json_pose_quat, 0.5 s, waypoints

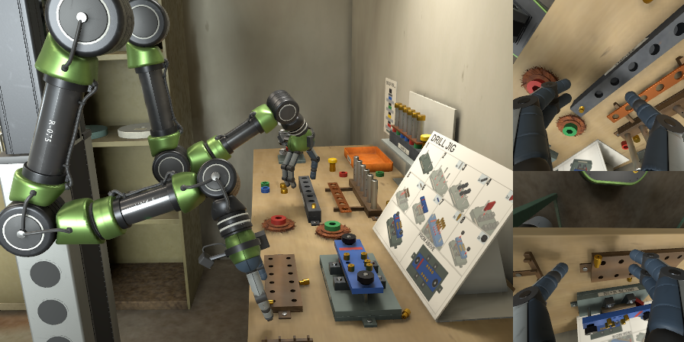R 337 -232 44, 26 21 -94, -14 97 18, 89, tips 0 -54 146, 12 52 147, -12 52 147. L 482 297 101, 0 0 -100, 77 64 0, 78, tips 0 48 146, 12 -47 147, -12 -47 147. Base. Camera 321 -1038 531, 2 96 -29, 100 -3 -4
{"right": {"position": [0.337, -0.232, 0.044], "rotation": [0.139, -0.057, 0.984, 0.097], "gripper": 0.089, "thumb": [0.000, -0.054, 0.146], "index": [0.012, 0.052, 0.147], "middle": [-0.012, 0.052, 0.147]}, "left": {"position": [0.482, 0.297, 0.101], "rotation": [0.002, 0.424, 0.905, 0.000], "gripper": 0.078, "thumb": [0.000, 0.048, 0.146], "index": [0.012, -0.047, 0.147], "middle": [-0.012, -0.047, 0.147]}, "base": [0.000, 0.000, 0.000]}

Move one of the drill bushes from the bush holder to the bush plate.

{"right": {"position": [0.335, -0.231, 0.052], "rotation": [0.425, 0.159, 0.872, 0.181], "gripper": 0.046, "thumb": [0.000, -0.031, 0.146], "index": [0.012, 0.030, 0.147], "middle": [-0.012, 0.029, 0.147]}, "left": {"position": [0.481, 0.297, 0.101]}, "base": [0.000, 0.000, 0.001]}
